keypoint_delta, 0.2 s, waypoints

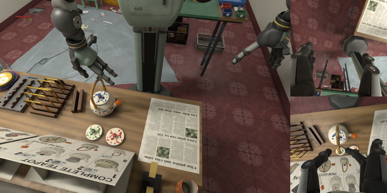R -217 462 427, 2 100 1, 97 -2 -23, 35, tips 0 -28 145, 23 91 138, 0 25 147, -23 96 135. L 435 415 462, 0 100 0, -100 0 5, 126, tips 0 76 145, 23 -74 147, 0 -74 147, -23 -74 147. Base. Camera 1506, 0 82 57, 100 0 0

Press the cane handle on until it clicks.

R497465525479499505520499495t500488500i500511491m500512500r500505495 L500500501500500499500499499 B500500500
